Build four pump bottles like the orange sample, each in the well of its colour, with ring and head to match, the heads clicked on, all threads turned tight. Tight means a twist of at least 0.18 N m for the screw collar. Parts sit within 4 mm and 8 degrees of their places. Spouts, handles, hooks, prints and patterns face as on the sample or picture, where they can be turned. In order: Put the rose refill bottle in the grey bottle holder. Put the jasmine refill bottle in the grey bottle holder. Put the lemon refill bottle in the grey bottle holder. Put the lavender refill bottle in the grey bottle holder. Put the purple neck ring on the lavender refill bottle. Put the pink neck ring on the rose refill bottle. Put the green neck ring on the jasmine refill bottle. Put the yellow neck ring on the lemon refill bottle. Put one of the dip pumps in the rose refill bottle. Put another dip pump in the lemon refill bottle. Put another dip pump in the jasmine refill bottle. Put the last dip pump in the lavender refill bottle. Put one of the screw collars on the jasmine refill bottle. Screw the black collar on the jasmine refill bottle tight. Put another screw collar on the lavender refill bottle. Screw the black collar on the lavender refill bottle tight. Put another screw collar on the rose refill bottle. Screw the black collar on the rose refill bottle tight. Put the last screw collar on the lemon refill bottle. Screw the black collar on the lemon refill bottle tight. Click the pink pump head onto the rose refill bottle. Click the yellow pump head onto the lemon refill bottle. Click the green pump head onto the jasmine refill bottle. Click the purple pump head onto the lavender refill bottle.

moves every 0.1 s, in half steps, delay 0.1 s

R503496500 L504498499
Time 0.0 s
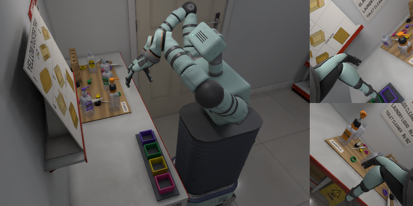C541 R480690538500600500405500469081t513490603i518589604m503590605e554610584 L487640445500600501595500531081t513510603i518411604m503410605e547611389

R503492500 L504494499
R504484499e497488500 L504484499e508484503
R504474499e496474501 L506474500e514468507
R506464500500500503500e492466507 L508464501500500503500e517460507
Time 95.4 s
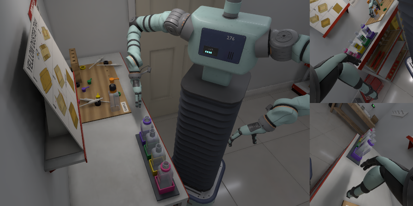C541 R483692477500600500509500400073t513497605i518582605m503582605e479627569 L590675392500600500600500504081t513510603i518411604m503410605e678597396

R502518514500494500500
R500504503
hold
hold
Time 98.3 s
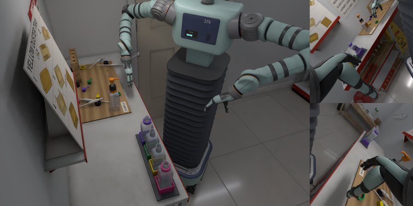C541 R468696526500600500514500401073t513497605i518582605m503582605e463626617 L574675438500600500600500504081t513510603i518411604m503410605e661597443

hold
hold
hold
hold
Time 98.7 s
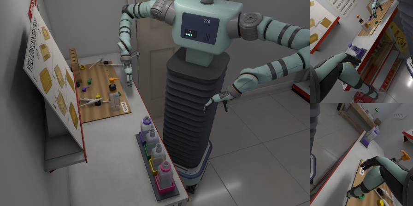C541 R467696527500600500514499401073t513497605i518582605m503582605e463626617 L574675439500600500600500504081t513510603i518411604m503410605e661597443

R502494499
R500482500500502500500
R494472500500504500500
R475480493500508500500
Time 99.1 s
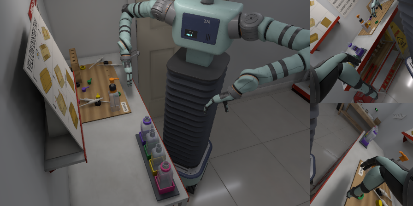C541 R467694526500600500513500401073t513497605i518582605m503582605e463625617 L574675439500600500600500504081t513510603i518411604m503410605e661597443

R453494485500512500500
R435514477500514500500
R428530475500516500500
R443532481501516502500
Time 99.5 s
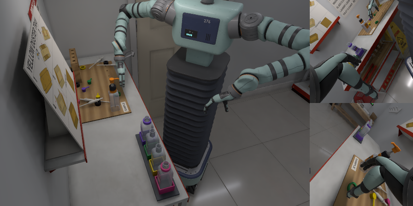C541 R456695522500600500504500400073t513497605i518582605m503582605e460624614 L574675439500600500600500504081t513510603i518411604m503410605e661597443

R465526488501512502500
R483512496
R498502501498502501500
hold
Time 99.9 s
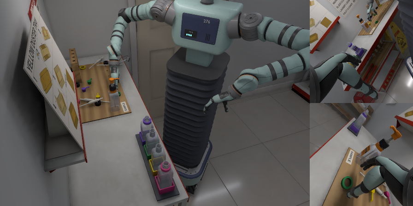C541 R448700520500600501497501400073t513497605i518582605m503582605e458629610 L574675439500600500600500504081t513510603i518411604m503410605e661597443

R501496502
R500500500t500502500i500497500m500498500
R500516500t500504500i500495500m500495500
R498532501t500504500
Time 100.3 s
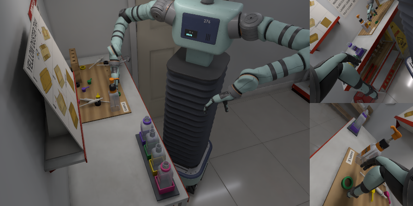C541 R449701520500600500496500400071t513498605i518581605m503581605e459630610 L574675439500600500600500504081t513510603i518411604m503410605e661597443

R497544503t500504500i500496500m500495500e516538494
R498550504t500504500i500496500m500495500e519542494
R501544502t500504500i500495500m500495500e512532492
R501530502t500504500i500496500m500495500
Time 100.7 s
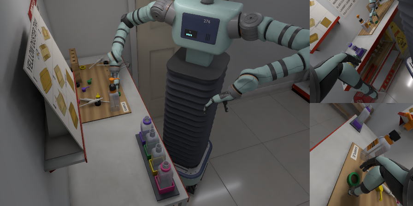C541 R448712521500600500496500400060t513502605i518575605m503575605e462637609 L574675439500600500600500504081t513510603i518411604m503410605e661597443

R501514502t500504500i500495500m500495500
Rt500504500i500495500m500495500
Rt500504500i500495500m500495500
Rt500504500i500495500m500495500
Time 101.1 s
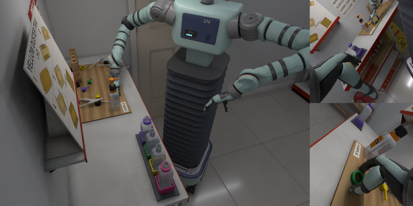C541 R448715521500600500496500400050t513507605i518570605m503569605e462640608 L574675439500600500600500504081t513510603i518411604m503410605e661597443

Rt500504500i500495500m500495500
Rt500504500i500495500m500495500
Rt500504500i500495500m500495500
Rt500504500i500495500m500495500
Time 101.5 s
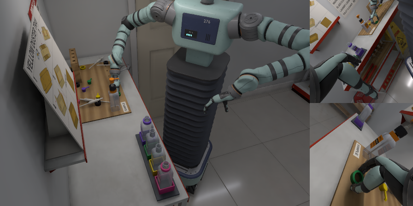C541 R448715521500600500496500400040t513511605i518564605m504563605e462640608 L574675439500600500600500504081t513510603i518411604m503410605e661597443

Rt500505500i500494500m500495500
Ri500494500m500494500
Rt500502500i500499500m500499500
Rt500506499i500497499m500499499
Rt500511498i499495498m500498498
